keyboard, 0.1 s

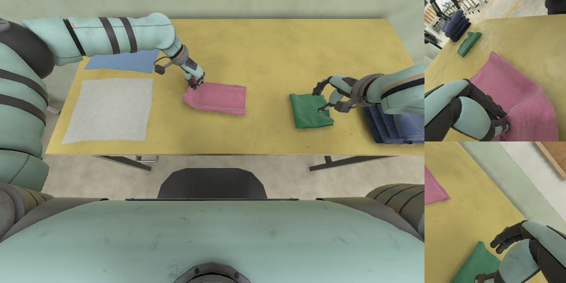R 325 370 256, 0 100 2, 0 -2 100, 44, tips 13 11 104, 18 68 105, 4 68 105. L -68 464 388, -12 99 2, -99 -12 12, 0, tips 13 -28 104, 18 -40 105, 3 -40 106. Base. Head 0 63. Camera 1324, 0 95 32, 100 0 0

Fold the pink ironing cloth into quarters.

L> d8 r5 s1 j2
